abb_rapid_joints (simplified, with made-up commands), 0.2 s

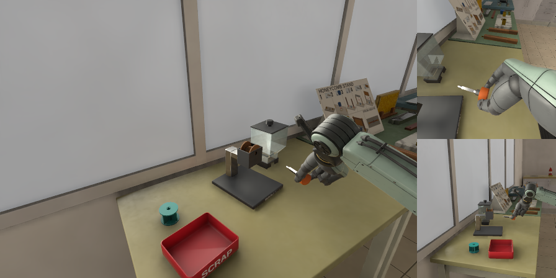R joints -14 -3 114 -34 -93 112, 543 -8 858, 50 14 -85, -4 -98 -18, 18, tips 20 30 149, 20 79 150, 8 54 76, -14 51 68. Torso joints 677. Base. Camera 140 484 1260, 84 -36 -41, -41 -91 -5
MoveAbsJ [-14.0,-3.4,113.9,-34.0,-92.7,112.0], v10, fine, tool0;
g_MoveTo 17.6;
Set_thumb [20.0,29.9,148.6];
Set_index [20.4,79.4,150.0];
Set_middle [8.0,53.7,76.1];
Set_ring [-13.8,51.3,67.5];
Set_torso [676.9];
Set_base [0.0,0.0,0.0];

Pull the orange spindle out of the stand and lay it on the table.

MoveAbsJ [-16.3,-1.7,103.0,-43.4,-92.1,122.6], v300, fine, tool0;
g_MoveTo 2.5;
Set_thumb [21.6,56.8,140.5];
Set_index [25.2,51.4,140.1];
Set_middle [8.0,53.4,76.4];
Set_base [-0.1,0.0,0.0];
